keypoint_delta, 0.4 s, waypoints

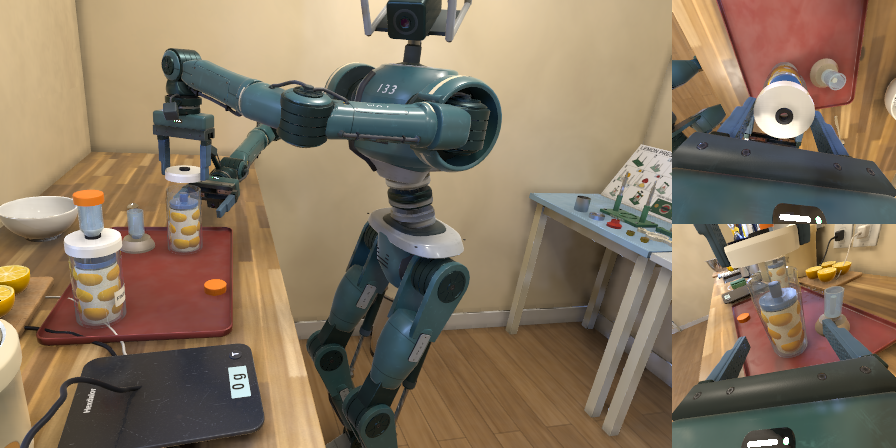R -285 355 972, -18 20 -96, -98 0 18, 102. L -293 258 924, -1 100 -1, -98 0 19, 76. Base. Camera 432, 3 35 94, 100 -8 0

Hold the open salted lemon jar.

R491512450500498500500498500 L499528491506499499493499502 B500500500
